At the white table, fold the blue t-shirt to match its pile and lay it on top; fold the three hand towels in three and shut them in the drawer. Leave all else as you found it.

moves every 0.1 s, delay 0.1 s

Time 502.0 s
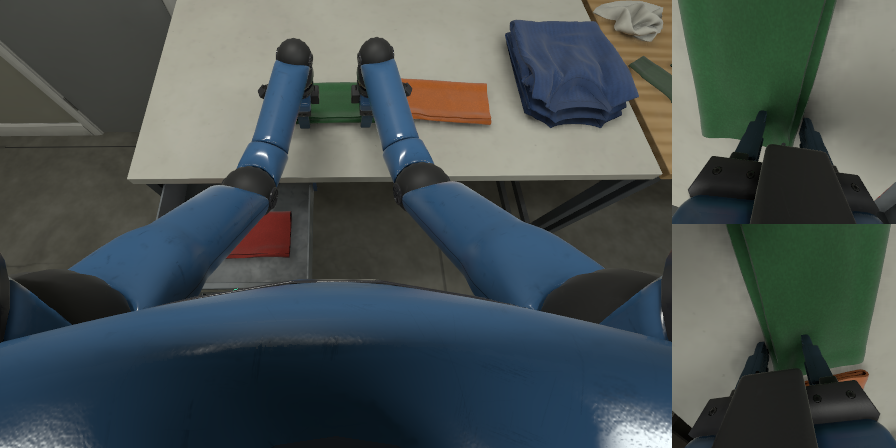C569 R525672406500598518498482598049e543618319 L481671405499598518502518402049e464619317 E500569

R500506502 L500503503
R500506502500500500486 L500502504499500500485
R500506503 L500501504
R500505504500500500478 L500501503500500500490
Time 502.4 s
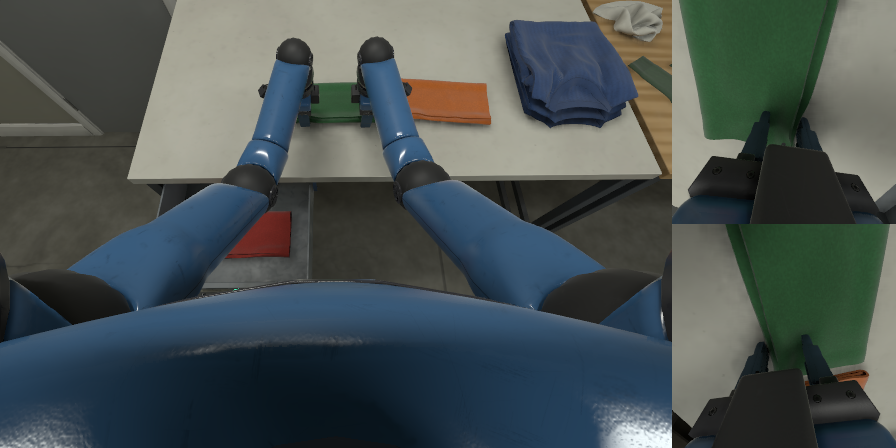C569 R525672407500598517498483598038e543617319 L481671406499598517502517402035e464618318 E500569

R500504504 L500503503500500500490
R501505502500500500490 L500504503500500500490
R501505502500500500490 L500503503
R501506501499500500491 L500503503499500500490
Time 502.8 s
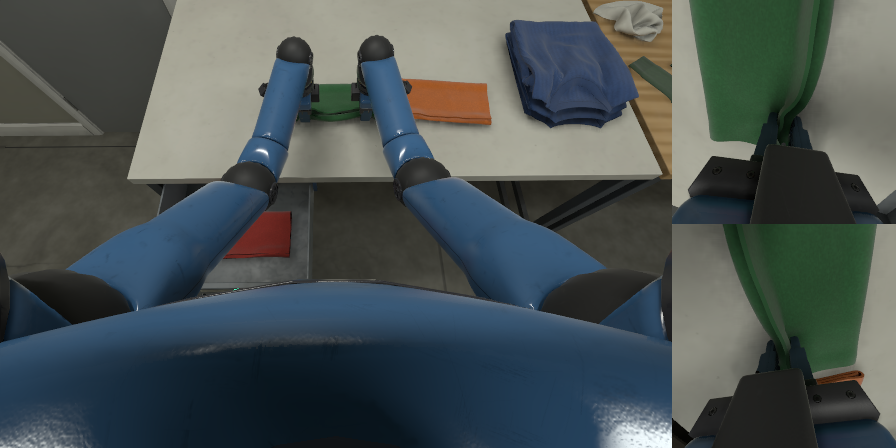C569 R525672408500598518498482598019e543616320 L481672407500598518502518402021e464617318 E500569

R501507502 L500504503499500500490
R501507502499500500492 L500505503499500500493
R501507502 L500504504
R501508502498500499493 L499505504500500500494
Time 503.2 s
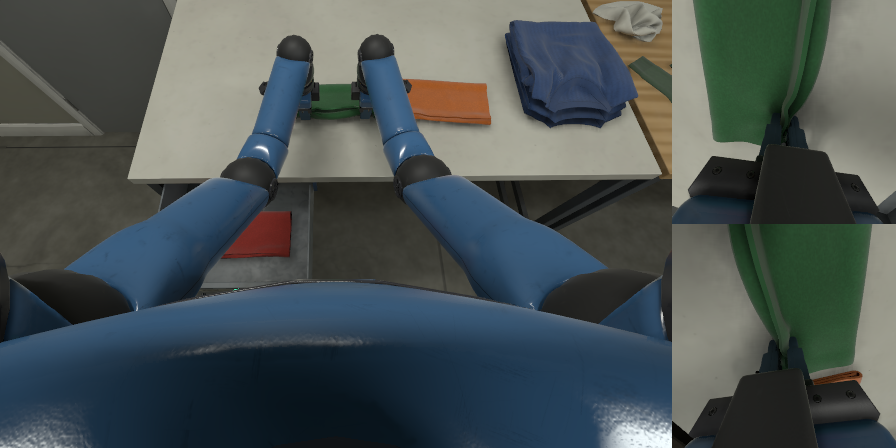C569 R525672409499598519498481598014e543615321 L481671408500598518502518402013e465616320 E500569

R501508503498500499493 L499505504500500500494
R501508503499500500493 L499505503499500500494
L500506503499500500494
R501508501 L500506502499500500495
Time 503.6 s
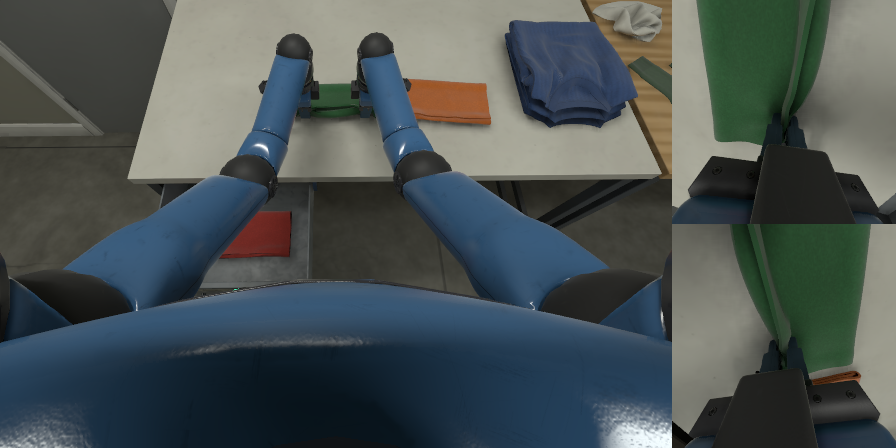C569 R525672410499598518498482598013e542614322 L481671409500598518502518402011e464615321 E500569

hold
hold
L499505501
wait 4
R501503500501500499500 L500501501501501501500
R501497500503500499500 L500495500503501501500
